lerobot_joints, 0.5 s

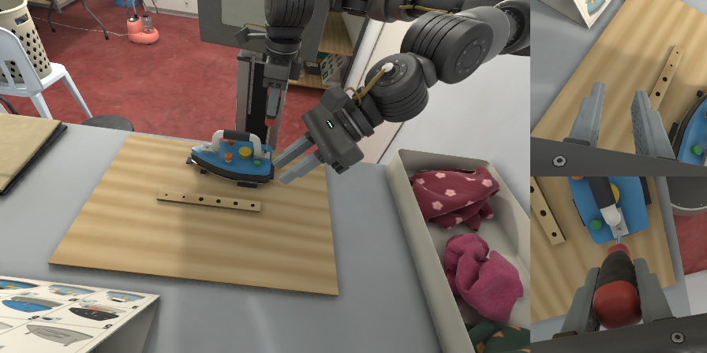R joints 117 -13 -100 98 -69 24 113, 393 91 1021, 0 0 -100, -100 -1 0, 29. L joints 104 43 -104 103 -38 10 -88, 605 141 1039, 30 -64 -71, -91 -42 0, 26. Torso joints 714. Camera 917 126 1367, -66 -3 -75, -17 98 11
{"right_j1.pos": 117.4, "right_j2.pos": -12.8, "right_j3.pos": -100.0, "right_j4.pos": 98.5, "right_j5.pos": -69.5, "right_j6.pos": 23.8, "right_j7.pos": 112.7, "right_grip.pos": 26, "left_j1.pos": 103.7, "left_j2.pos": 43.2, "left_j3.pos": -104.1, "left_j4.pos": 103.0, "left_j5.pos": -37.7, "left_j6.pos": 10.3, "left_j7.pos": -87.9, "left_grip.pos": 23, "t1.pos": 714.0}

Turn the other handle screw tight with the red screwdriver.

{"right_j1.pos": 116.0, "right_j2.pos": -12.5, "right_j3.pos": -97.4, "right_j4.pos": 98.0, "right_j5.pos": -73.0, "right_j6.pos": 23.1, "right_j7.pos": 144.3, "right_grip.pos": 0, "left_j1.pos": 103.7, "left_j2.pos": 43.3, "left_j3.pos": -104.1, "left_j4.pos": 103.2, "left_j5.pos": -37.7, "left_j6.pos": 10.2, "left_j7.pos": -87.9, "left_grip.pos": 23, "t1.pos": 714.3}
